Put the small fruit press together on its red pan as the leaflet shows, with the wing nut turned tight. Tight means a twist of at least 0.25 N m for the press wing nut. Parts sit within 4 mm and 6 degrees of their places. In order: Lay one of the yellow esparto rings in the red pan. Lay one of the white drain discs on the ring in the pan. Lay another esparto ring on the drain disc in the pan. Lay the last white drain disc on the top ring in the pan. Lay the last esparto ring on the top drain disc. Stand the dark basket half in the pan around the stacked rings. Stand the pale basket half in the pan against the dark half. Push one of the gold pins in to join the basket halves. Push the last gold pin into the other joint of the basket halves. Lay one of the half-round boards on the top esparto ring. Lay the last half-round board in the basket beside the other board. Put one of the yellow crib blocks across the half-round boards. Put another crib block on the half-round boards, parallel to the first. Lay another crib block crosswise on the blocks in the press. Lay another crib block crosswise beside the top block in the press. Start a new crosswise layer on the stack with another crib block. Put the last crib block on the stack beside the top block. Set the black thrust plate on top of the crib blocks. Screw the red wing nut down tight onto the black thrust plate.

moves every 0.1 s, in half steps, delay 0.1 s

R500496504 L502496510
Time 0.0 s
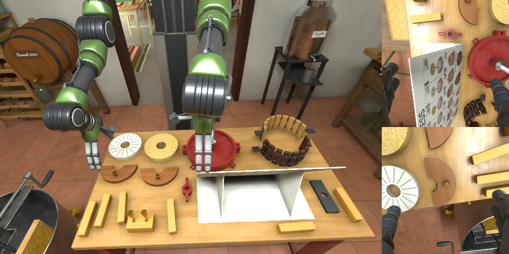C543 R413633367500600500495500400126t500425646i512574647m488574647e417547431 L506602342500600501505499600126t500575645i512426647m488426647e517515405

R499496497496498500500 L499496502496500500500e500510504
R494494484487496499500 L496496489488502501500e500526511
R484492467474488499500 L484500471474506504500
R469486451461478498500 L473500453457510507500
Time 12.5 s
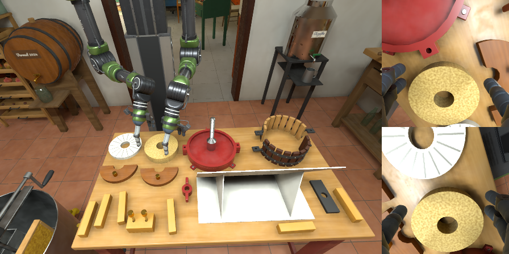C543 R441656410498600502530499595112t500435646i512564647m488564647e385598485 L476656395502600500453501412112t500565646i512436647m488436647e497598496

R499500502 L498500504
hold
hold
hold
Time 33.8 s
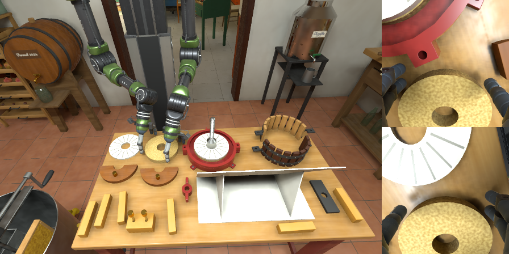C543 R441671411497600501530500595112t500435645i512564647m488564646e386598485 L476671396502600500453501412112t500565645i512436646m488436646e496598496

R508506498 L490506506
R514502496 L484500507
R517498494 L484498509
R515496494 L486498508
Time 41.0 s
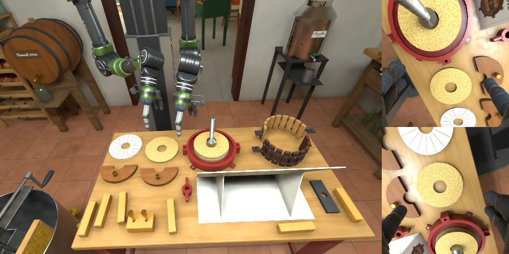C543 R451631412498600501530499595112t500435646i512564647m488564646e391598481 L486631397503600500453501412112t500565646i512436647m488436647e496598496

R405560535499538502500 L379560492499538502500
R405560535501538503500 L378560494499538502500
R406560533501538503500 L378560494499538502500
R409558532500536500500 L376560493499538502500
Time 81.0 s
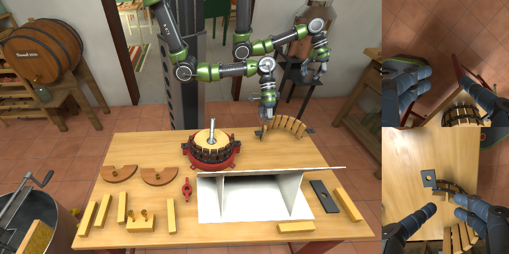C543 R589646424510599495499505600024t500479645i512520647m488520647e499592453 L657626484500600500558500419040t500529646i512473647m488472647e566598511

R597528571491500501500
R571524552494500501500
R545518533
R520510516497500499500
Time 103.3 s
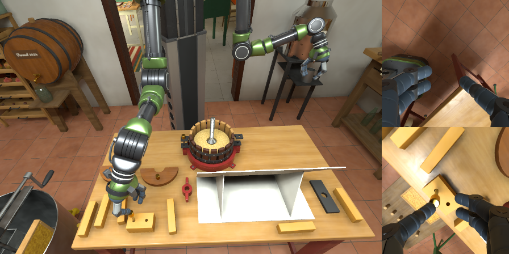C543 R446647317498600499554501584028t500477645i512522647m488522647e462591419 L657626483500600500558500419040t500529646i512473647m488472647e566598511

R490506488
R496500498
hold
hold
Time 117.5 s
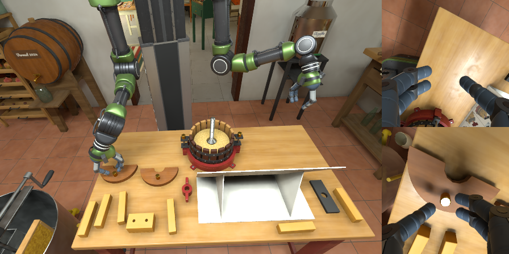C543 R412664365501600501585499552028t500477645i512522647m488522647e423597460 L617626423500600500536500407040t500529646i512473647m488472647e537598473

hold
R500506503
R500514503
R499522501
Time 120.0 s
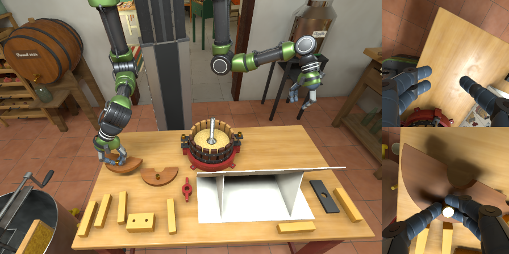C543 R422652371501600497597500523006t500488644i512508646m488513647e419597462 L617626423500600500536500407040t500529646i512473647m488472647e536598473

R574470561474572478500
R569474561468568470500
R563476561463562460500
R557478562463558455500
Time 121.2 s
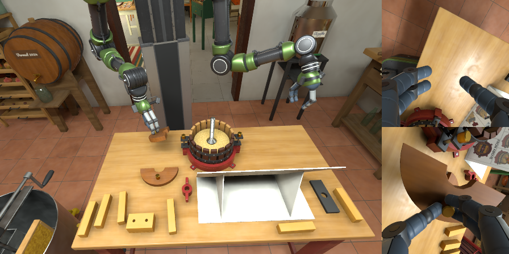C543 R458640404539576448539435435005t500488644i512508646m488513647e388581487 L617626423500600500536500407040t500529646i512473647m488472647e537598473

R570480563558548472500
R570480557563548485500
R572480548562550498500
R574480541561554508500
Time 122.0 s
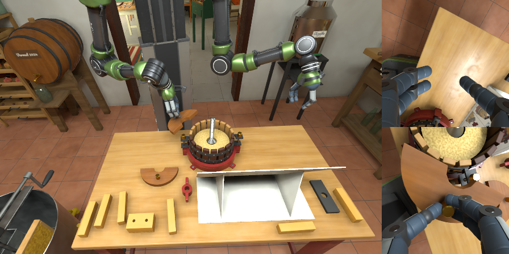C543 R484634421517597483474488404005t500488644i512508646m488513647e402595459 L617626423500600500536500407040t500529646i512473647m488472647e536598473

R614490495522574518500
R621496482515576511500
R618504470507574501500
R609510465503566497500
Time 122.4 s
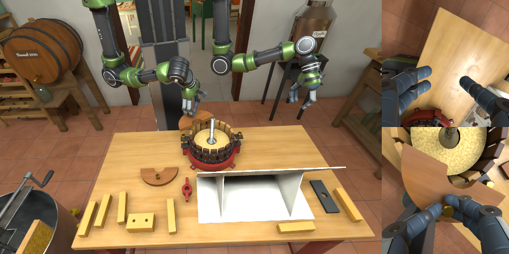C543 R504633419500600492435494424005t500488644i512508646m488513647e419598447 L617626423500600500536500407040t500529646i512473647m488472647e536598473

R585512467500550494500t500514494m500483492
R559510475498534496500
R529506486498518496500
hold
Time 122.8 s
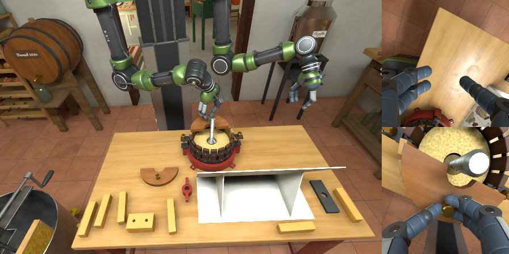C543 R519635414499600493416496447005t500488644i512508646m488513646e428598443 L617626423500600500536500407040t500529646i512473647m488472647e536598473

hold
hold
R497498500499500499500
hold
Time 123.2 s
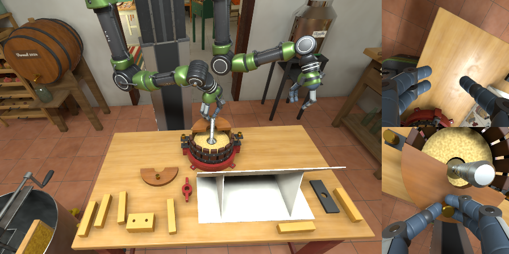C543 R519635413500600493415496448005t500488644i512508646m488513646e427598443 L617626423500600500536500407040t500529646i512473647m488472647e536598473

R499498501499500501500
R499500501499498504500
R500502500497496509500
R501506499498496511500
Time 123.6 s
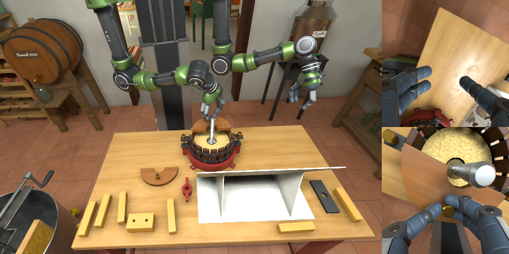C543 R519636413498600492415494447005t500488644i512508646m488513646e428598443 L617626423500600500536500407040t500529646i512473647m488472647e536598473

R503512500498496511500
R500522500
R499530501499498504500
R497540500
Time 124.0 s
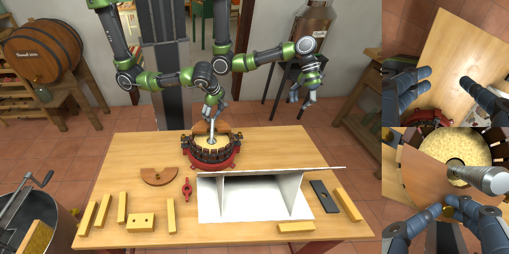C543 R520640413493599491417489446005t500488644i512508646m488513646e431598442 L617626423500600500536500407040t500529646i512473647m488472647e536598473

R497544503
R499544501
R499536501
R497524500
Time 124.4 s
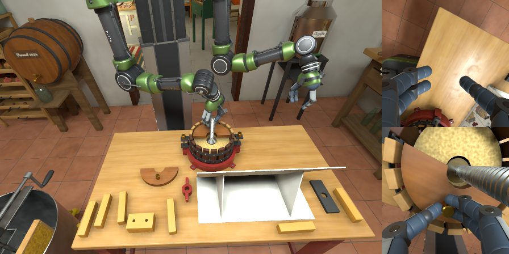C543 R520647413492599491417488446005t500488644i512508646m488513646e430598442 L617626423500600500536500407040t500529646i512473647m488472647e536598473

R497514500
hold
hold
R497498503
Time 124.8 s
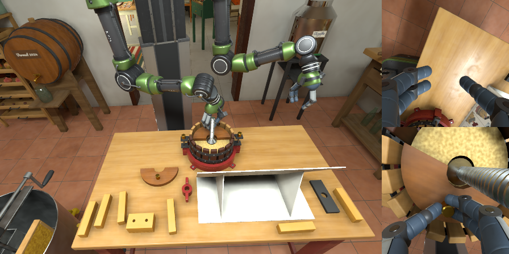C543 R520649413492599491417488446005t500488644i512508646m488513646e430598442 L617626423500600500536500407040t500529646i512473647m488472647e536598473

hold
Rt500513494i500491496m500482491
hold
Rt500510496i500493497m500486494
Rt500504499i500498499m500495498
Rt500499500i500501500m500501500
Rt500498500i500502500m500502500
Rt500497500i500503500m500503500
Rt500497500i500503500m500503500
Ri500503500
Rt500500499
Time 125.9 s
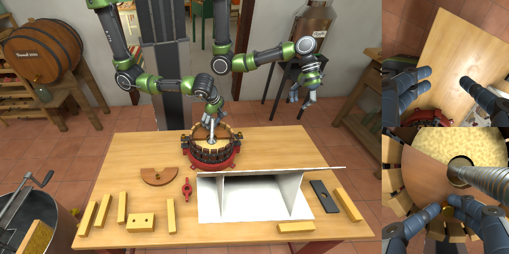C543 R520649413492599491417488446015t500484644i512513646m488518647e430598442 L617626423500600500536500407040t500529646i512473647m488472647e536598473

Rt500501500
R497492500t500500501i500504500
R497482500t500498501i500504500
R489466498501504499500
R476452494501506499500i500502501
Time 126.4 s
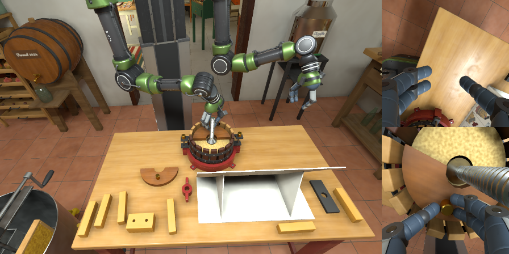C543 R519647413492599491416489446017t500483645i512516646m488518647e430598442 L617626423500600500536500407040t500529646i512473647m488472647e536598473

R447450483500514497500
R420454475500522497500t500499501
R393468463501530496500
R378480452503536494500t500495501i500504500m500504500
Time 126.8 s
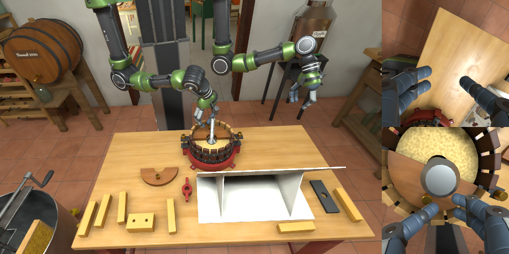C543 R507639408494600493410491456019t500481646i512517647m488518647e421598446 L617626423500600500536500407040t500529646i512473647m488472647e536598473

R372494441503540494500t500496500i500505500
R376504431501542496500
R384520422501540496500
R394534415501540496500
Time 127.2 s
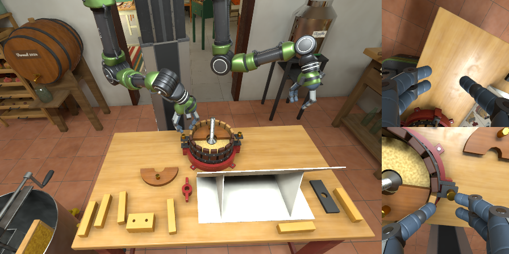C543 R485639397496600496402496480027t500478646i512522647m488522647e412597457 L617626423500600500536500407040t500529646i512473647m488472647e536598473

R408552408501538496500
R419566405501536499500
R429574401501534499500
R434578398501534499500
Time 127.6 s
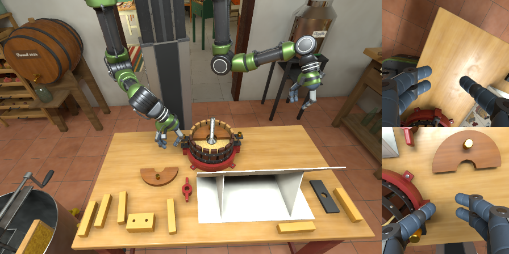C543 R470649380498600499400498502028t500477646i512522647m488522647e417597459 L617626423500600500536500407040t500529646i512473647m488472647e537598473

R443574400500532497500
R451568408501528499500
R464550431500520500500
R474534451500514500500
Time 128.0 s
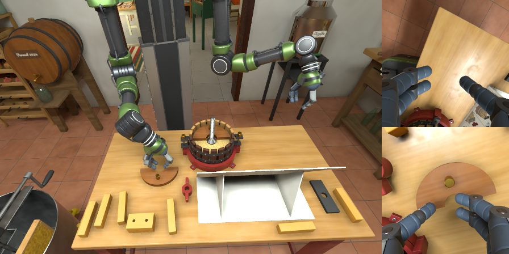C543 R462661364500600501402500520028t500477646i512522647m488522647e422598450 L617626423500600500536500407040t500529646i512473647m488472647e536598473

R485518475
hold
R499500499
hold
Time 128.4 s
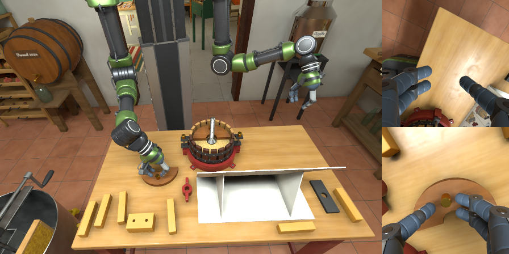C543 R460664361500600501403500523028t500477646i512522647m488522647e423598448 L617626423500600500536500407040t500529646i512473647m488472647e536598473

hold
R499506501
R499514501
R500522503
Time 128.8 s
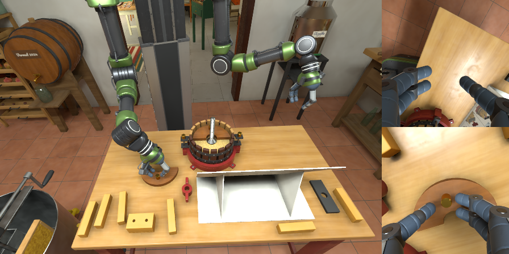C543 R460665361500600501403500523028t500477646i512522647m488522647e423598448 L617626423500600500536500407040t500529646i512473647m488472647e536598473

R500528503t500505500i500495500m500495500
R500524503t500506500i500494500m500494500
R499516501t500506500i500494500m500494500
R499508501t500506500i500494500m500494500
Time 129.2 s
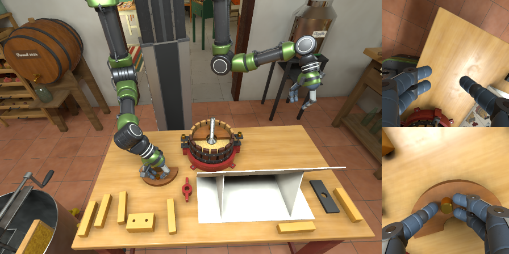C543 R460669361500600501403500523017t500483646i512517647m488517647e423598447 L617626423500600500536500407040t500529646i512473647m488472647e536598473

Rt500506500i500494500m500494500
Rt500506500i500494500m500494500
Rt500500499i500494499m500499499
Rt500505498i500496498m500496498
Rt500512494i500491496m500491496
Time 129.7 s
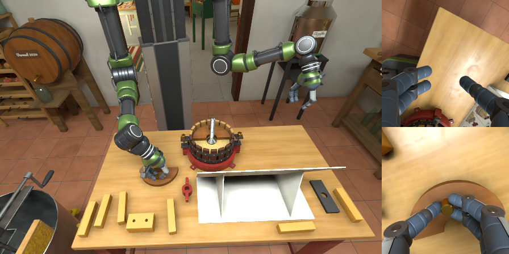C543 R460670361500600501403500523009t500486646i512512647m488513647e423598447 L617626423500600500536500407040t500529646i512473647m488472647e536598473

Rt500515494i500490496m500489496
R499498501i500490496m500490496
R499492501
R499484501
R501464501t500512495
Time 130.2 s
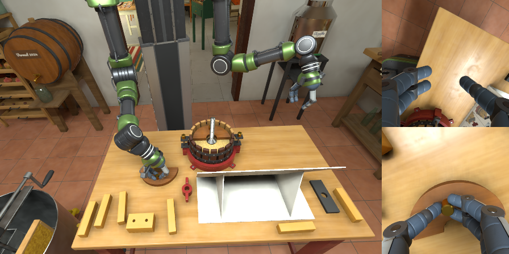C543 R460669361500600501403500523007t500488645i512512647m488512647e423598447 L617626423500600500536500407040t500529646i512473647m488472647e536598473

R506442500
R523414499
R544398497t500514494i500488495m500488495
R575392496503502500500t500516492i500487494m500486494
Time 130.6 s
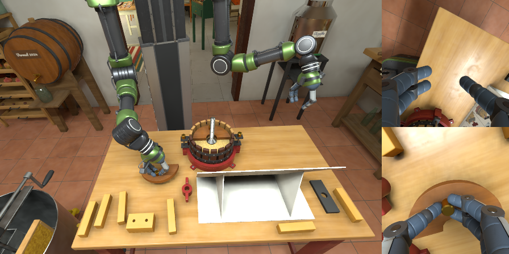C543 R462658360500600500403500523007t500488645i512512647m488512647e423598447 L617626423500600500536500407040t500529646i512473647m488472647e536598473

R596396497t500517492i500486494
R612400500504500498500
R616410510506500500500i500486494m500485494
R623430527
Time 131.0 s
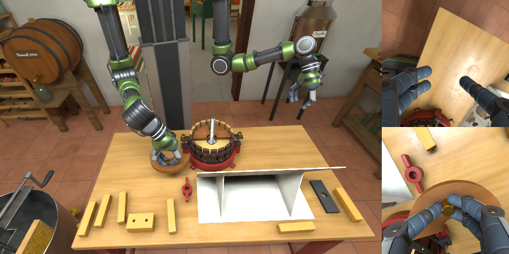C543 R480640360500600502403499523006t500489645i512512647m488512647e427598439 L617626423500600500536500407040t500529646i512473647m488472647e536598473

R626452544506500500500
R624476566504500498500
R619494581506500497500
R607508591504500498500
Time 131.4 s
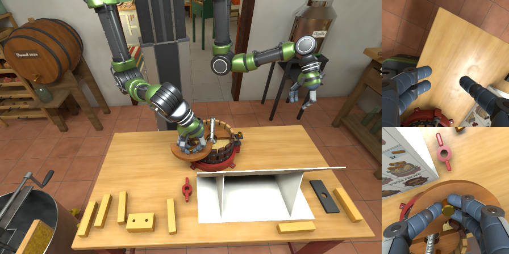C543 R502632368499600505403498523006t500489645i512511647m488512647e433597435 L617626423500600500536500407040t500529646i512473647m488472647e536598473

R591514590504500498500
R565514574504500498500
R541512552
R521506528
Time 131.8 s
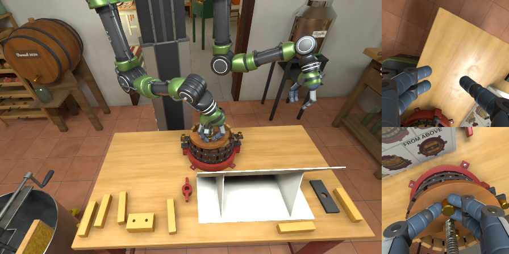C543 R518635383499600507403498523006t500489645i512511647m488512647e435597436 L617626423500600500536500407040t500529646i512473647m488472647e536598473

hold
hold
hold
hold
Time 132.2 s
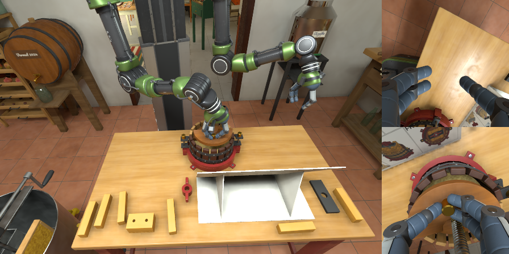C543 R520635385500600508403498523006t500489645i512511647m488512647e435597436 L617626423500600500536500407040t500529646i512473647m488472647e536598473

hold
R496498502
R494496500
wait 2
R499498501
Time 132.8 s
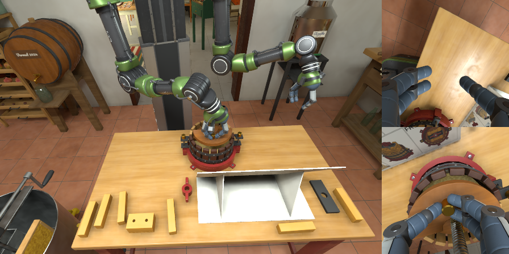C543 R520635385500600508403498523006t500489645i512511647m488512647e435597436 L617626423500600500536500407040t500529646i512473647m488472647e536598473

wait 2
R499500501500498503500
R499502501500496506500
R499506501499494507500
R501508501499494507500
R500518503
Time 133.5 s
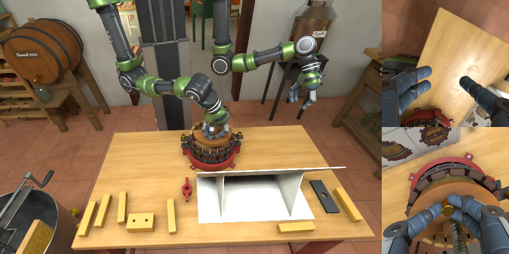C543 R520636385496600507402495521006t500489645i512511647m488512647e437597435 L617626423500600500536500407040t500529646i512473647m488472647e536598473

R499526501
R497538500t500515493m500485493
R497542500
R499544501
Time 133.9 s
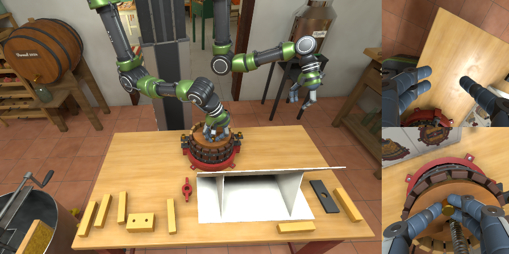C543 R520642385495600507402493520006t500488645i512511647m488512647e437597435 L617626423500600500536500407040t500529646i512473647m488472647e536598473

R497538503
R497528503
R497518503
R499508501
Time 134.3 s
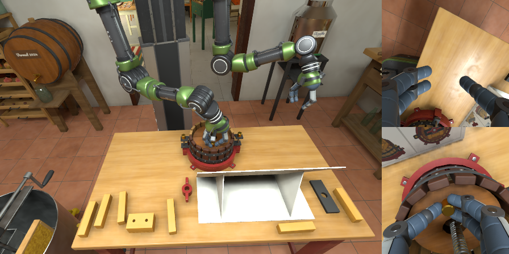C543 R520648385495600507402493520006t500488645i512511647m488512647e436597436 L617626423500600500536500407040t500529646i512473647m488472647e536598473

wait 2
Rt500512495i500489495m500488495
Rt500504499i500496499m500496499
Rt500499500i500501500m500501500
Rt500498500i500502500m500502500
R497500500t500497500i500503500m500503500
